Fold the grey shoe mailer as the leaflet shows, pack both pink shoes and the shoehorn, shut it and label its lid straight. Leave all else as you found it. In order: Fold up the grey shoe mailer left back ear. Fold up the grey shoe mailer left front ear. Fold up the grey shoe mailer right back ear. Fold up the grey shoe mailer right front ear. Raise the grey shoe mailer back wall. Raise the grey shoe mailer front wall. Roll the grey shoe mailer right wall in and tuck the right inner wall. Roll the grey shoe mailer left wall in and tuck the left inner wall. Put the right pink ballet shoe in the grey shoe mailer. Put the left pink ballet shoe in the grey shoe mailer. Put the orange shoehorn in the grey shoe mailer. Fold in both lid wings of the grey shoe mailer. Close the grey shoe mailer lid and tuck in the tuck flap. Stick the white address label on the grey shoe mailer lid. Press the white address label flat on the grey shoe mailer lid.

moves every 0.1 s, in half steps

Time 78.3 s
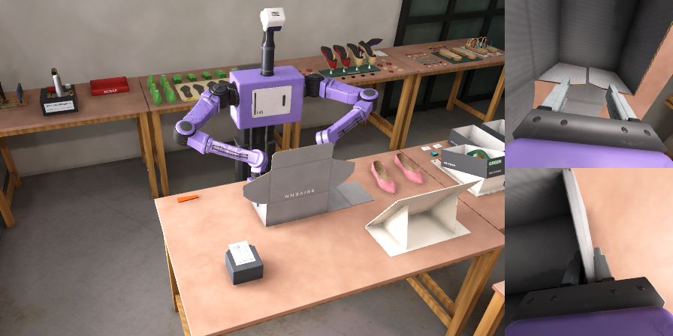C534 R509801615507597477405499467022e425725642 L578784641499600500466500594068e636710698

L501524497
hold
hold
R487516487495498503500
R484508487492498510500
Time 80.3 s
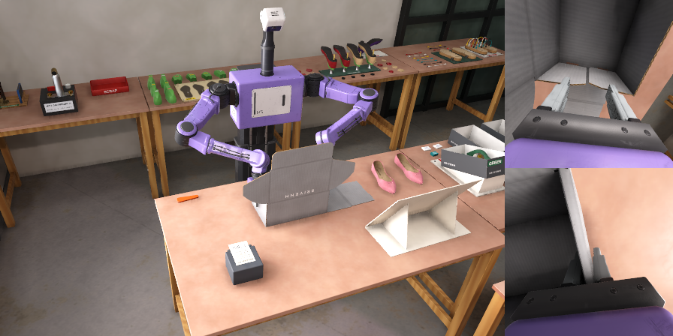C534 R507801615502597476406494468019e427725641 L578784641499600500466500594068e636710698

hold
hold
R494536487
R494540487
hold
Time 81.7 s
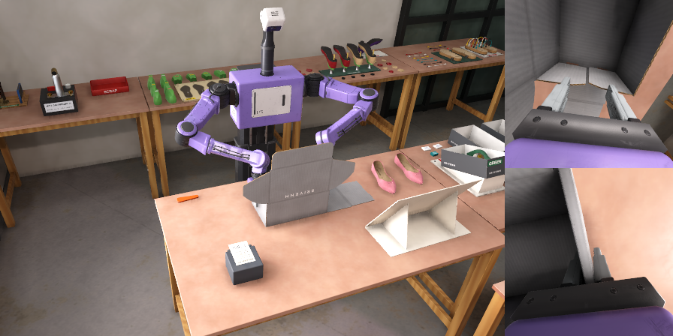C534 R507802615502597476406494468020e427725641 L578784641499600500466500594067e635710698

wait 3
R492532488493496500504
R491522487492496503500
R488512486
R488504486492496506500
R488502486
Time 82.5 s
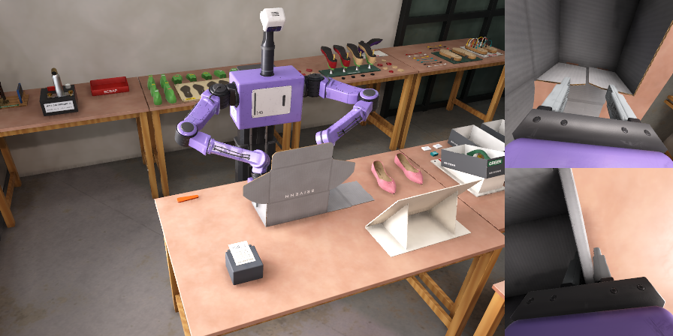C534 R507802615501597476406493468020e427725641 L578784641499600500466500594067e636710699

hold
hold
R494506487492496503504
R495506489493498500504
hold
hold
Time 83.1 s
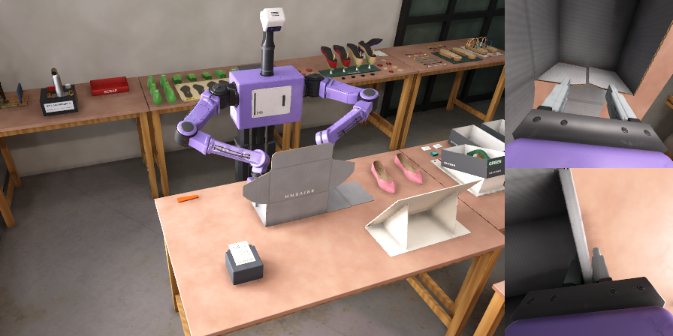C534 R506801615500597475406492467017e427724641 L578784641499600500466500594067e636710699

R495506489494498502504
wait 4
R495516489494498502508
R495524489
R495532489
R495538489
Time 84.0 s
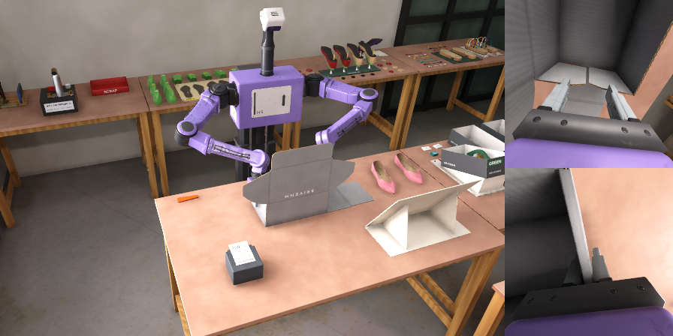C534 R507801615500597475406492467017e427724641 L578784641499600500466500594067e636710698

R493540490494500502508
hold
hold
R493534490494498502508
hold
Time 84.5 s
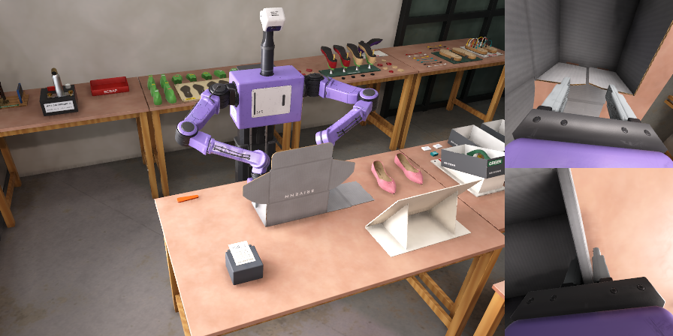C534 R506802615500597475406491467018e428725641 L578784641499600500466500594067e635710698

R495534489
hold
hold
hold
hold
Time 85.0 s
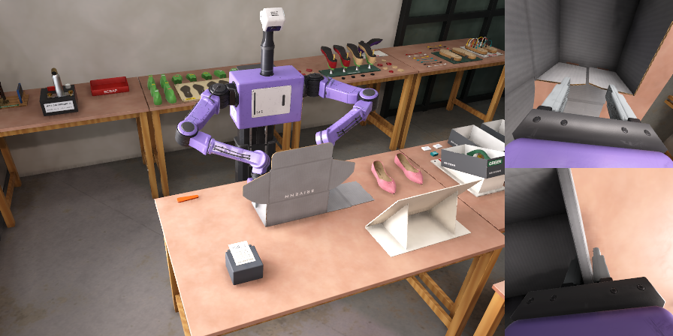C534 R506802615499597476406491467018e428725641 L578784641499600500466500594067e635710698

R500528490495498489492 L502490499
R506522491498498482500 L506462506499496498477
R506522491498498482504 L527452518492476498500
R503522491495496486504 L549456530484454498466e547492577
L571474541477438498500
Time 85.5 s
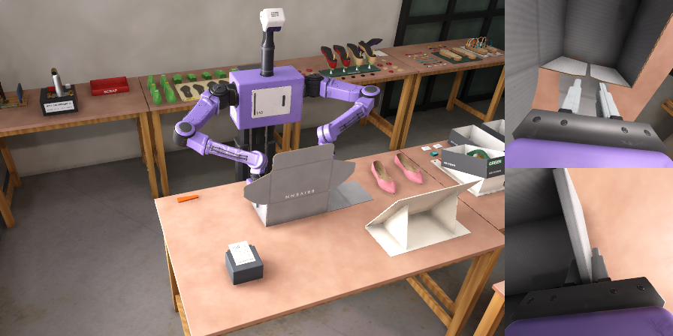C534 R507802615506597478405499467015e425725642 L581778644500600496457504590022e639707704

L584486545476430500478
R499522491493498497506 L586492545476428500500
L587496543477426501500
L596516534482426502500
L606538525486424507500
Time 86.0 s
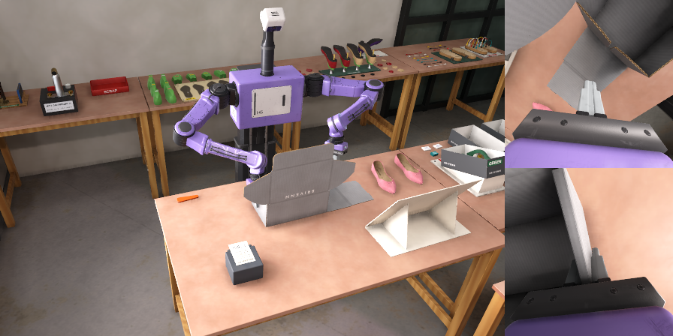C534 R508802615507597478405500467015e425725642 L599776654506598481419516557000e648709728

L615556516490424510500
L620562513491424511500
L620564513491426511500
L621564515492426513500
L621564515492426513500
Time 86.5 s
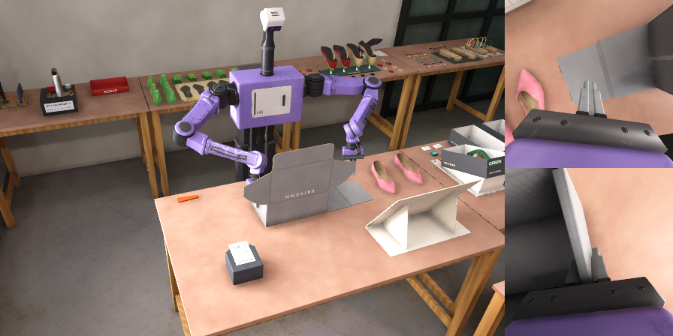C534 R508802615507597478405500467014e425725642 L620786657509597478401512512000e649712743

L618564514491426511500
L603572513491440508500
L584580513494456506500
L563590511498474504500
L544594509
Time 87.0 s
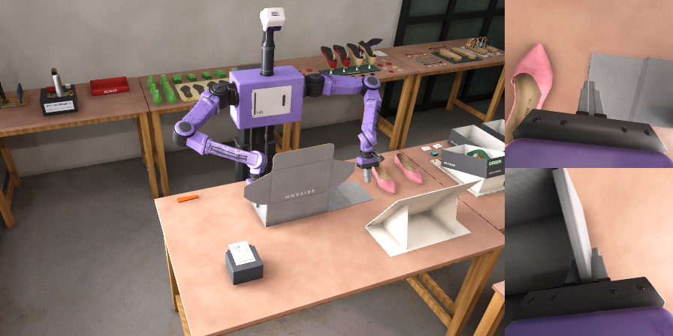C534 R508802615507597478405500467014e425725642 L641800661511597477405504470000e649713748

L526582499
L512564492
L494540487
L483524485e499516484
L482512488e499514491
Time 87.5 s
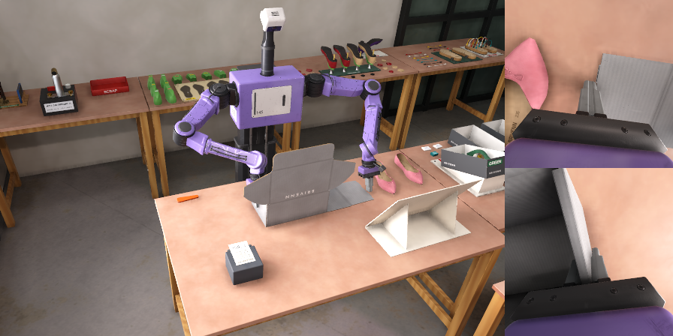C534 R508802615507597478405500467014e425725642 L644814661512597477406503466000e649716743

L489506491e500508500
Le501500497
L493506493
hold
hold
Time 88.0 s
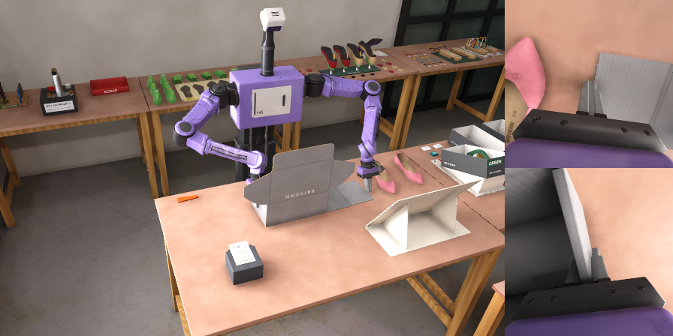C534 R508802615507597478405499467014e425725642 L644814660513597477406504466000e649717742

hold
L498492497
L502480503
L512476514498498501500
L520482525
L520504518
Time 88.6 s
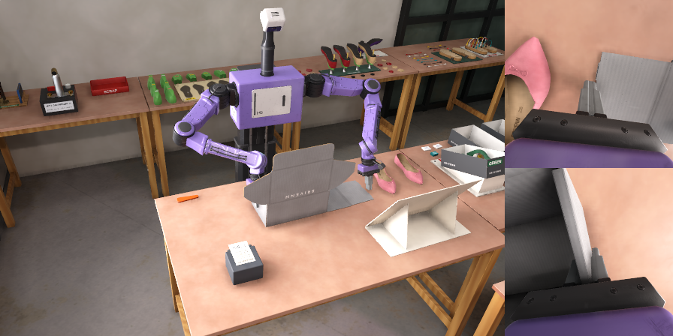C534 R508802615507597478405500467014e425725642 L645811662512596477406504466000e649715746

L511524502
L496528491
L483520485
L482510488
hold
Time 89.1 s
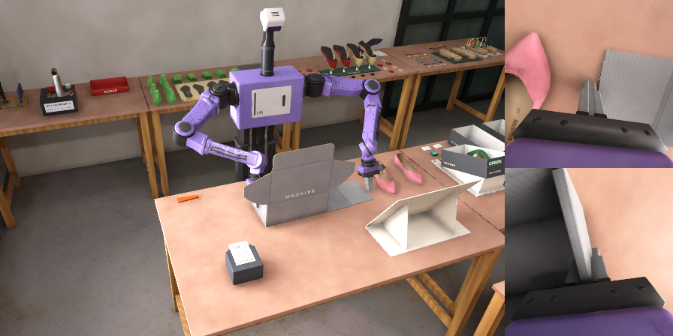C534 R508802615507597478405500467014e425725642 L645814663513596476406504465000e649716745

L493506493
hold
hold
L494494494499498506500
L491482494497498509500
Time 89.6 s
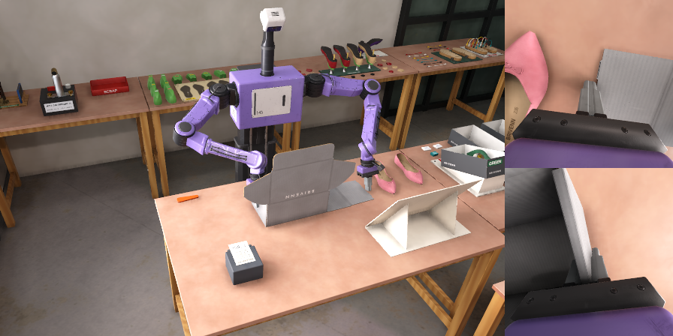C534 R508802615507597478405500467014e425725642 L644814663512596476406503465000e649716745

L493462493494498516500
L490444492491500523500
L483430490488500532500
L471422486486500541500
L459418479484500544500
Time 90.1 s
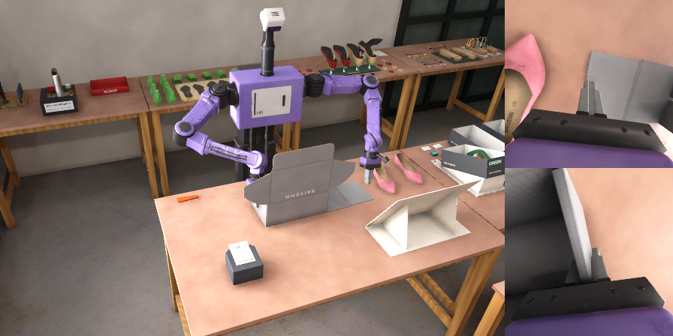C534 R508802615507597478405500467014e425725642 L641801662493595469408482465000e648713752

L447422475484502547500
L439428471484502544500
L433444473486500543500
L431476484489500534500
L434510499492500524520
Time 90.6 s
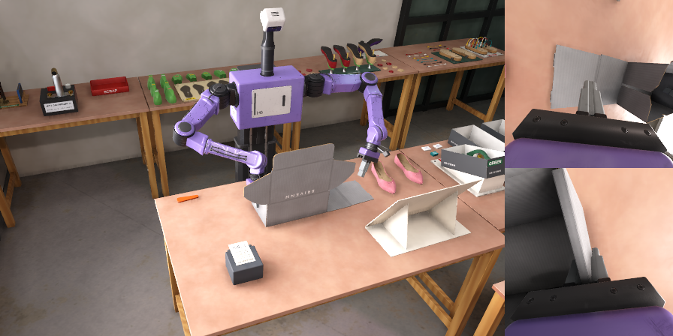C534 R508802615507597478405500467014e425725642 L628790658467586460417454469000e647712757

L446534503496500515500
L461542500497500509540
L472530487497500507528
L476514482497500507533
L471484469
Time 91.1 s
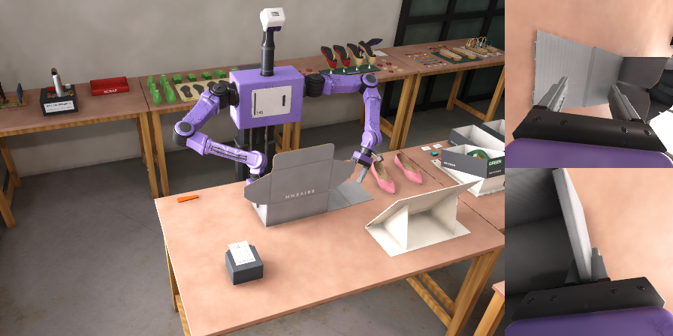C534 R508802615507597478405500467014e425725642 L621795657462582458420447470075e648713755

L459458458499500506519
L435440450
L409436448
L390446449
L378460448e504506435
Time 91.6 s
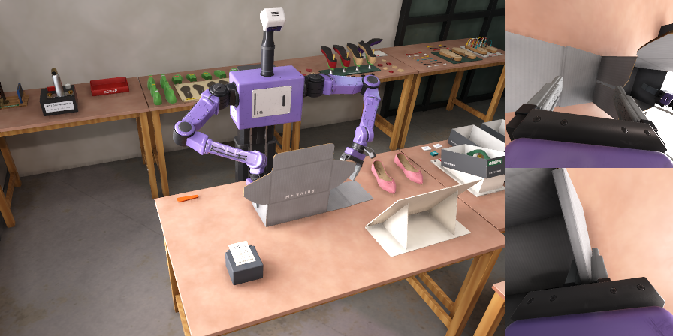C534 R508802615507597478405500467014e425725642 L606784648460581457421446470094e649712749

L376478449e502512421
L377492450501500497500
L384506453502500496500
L393518459501500494500
L405520470
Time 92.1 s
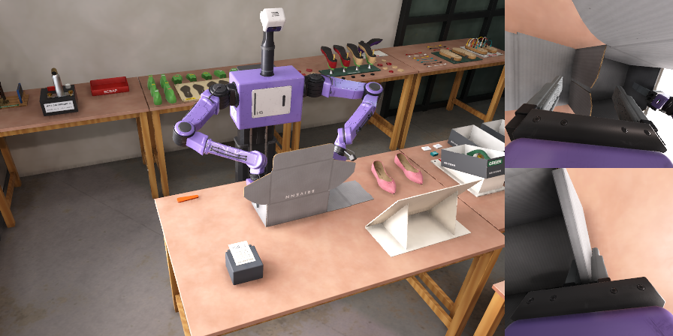C534 R508802615507597478405500467014e425725642 L582783640462583458420448470094e648715731

L420518482501500497500
L440510490503500493500
L460506491505500489500
hold
L492504491
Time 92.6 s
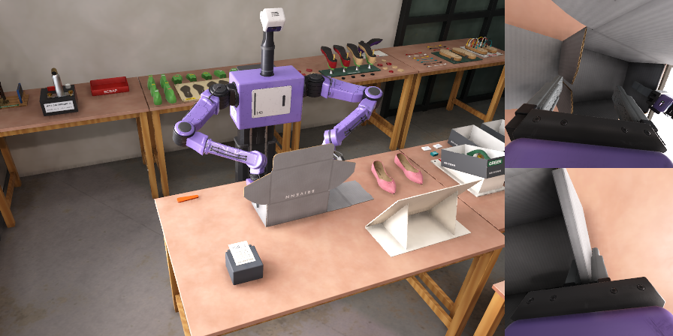C534 R508802615507597478405500467014e425725642 L572785638466585459418453469094e646716719

hold
hold
L499502496
hold
hold
hold
L498504494
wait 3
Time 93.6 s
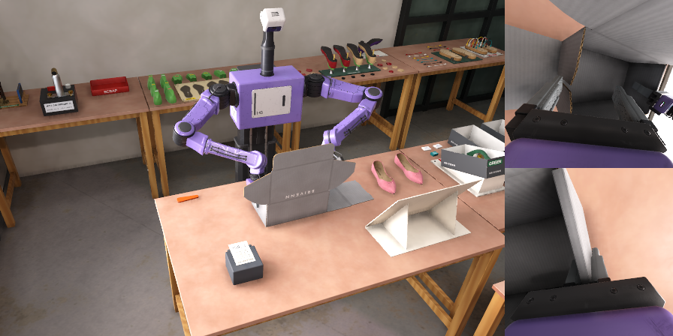C534 R508802615507597478405500467014e425725642 L572785638467585460417453469094e645716718

L509470506
L520442518502500499493
L539424529502500496500
L557432538503500493477
L591458545507500486500
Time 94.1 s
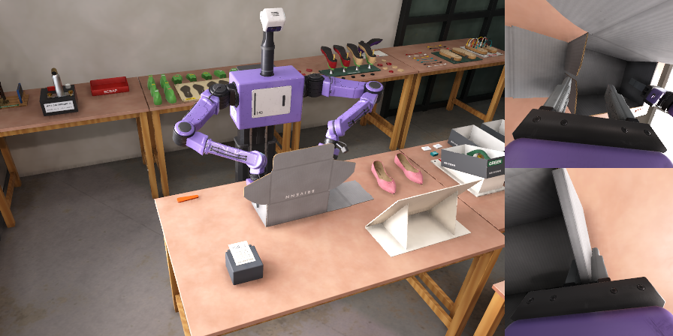C534 R508802615507597478406500467014e425725642 L578774643469586460416455469064e648711726

L621486551509500477477
L645506557513502472500
L655518557513502469486
L653538548515500468500
L649562539514500467488
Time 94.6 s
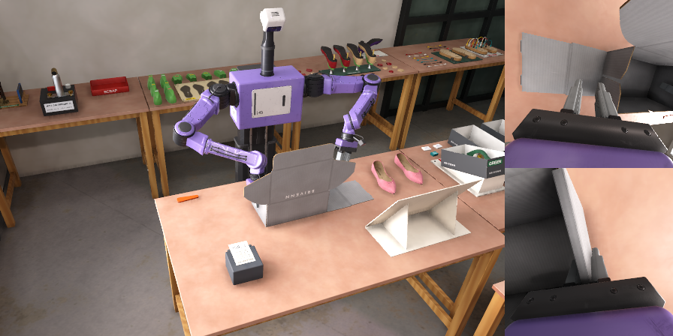C534 R508802615507597478406500467014e425725642 L606776654485593466410474467016e649710746

L644582531514500467500
L643592526515500466485
L642596525515500466500
L637596523514500467500
L613596520509500474500
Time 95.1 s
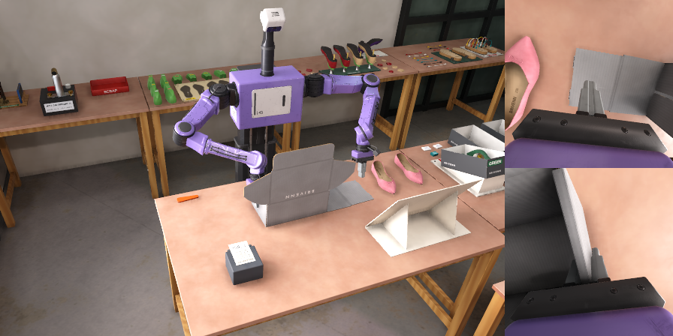C534 R508802615507597478406500467014e425725642 L634794660506597475406497465000e649711750

L584594518507500481500
L559592513
L543590510
L526578502e500516478
L511562495
